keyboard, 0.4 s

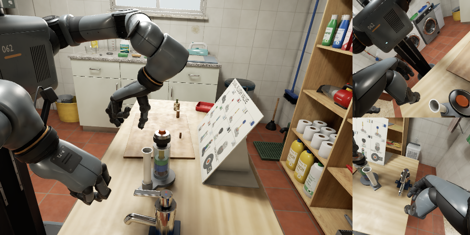R -164 330 356, -13 92 37, 96 21 -19, 22, tips 17 28 124, 25 66 125, 6 66 125, -13 40 67. L -114 278 558, -3 100 2, 97 3 -23, 46, tips 17 -15 123, 26 -78 124, 6 -78 125, -13 -41 66. Base. Camera 520, 2 42 91, 100 -5 0

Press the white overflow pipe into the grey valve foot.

esc
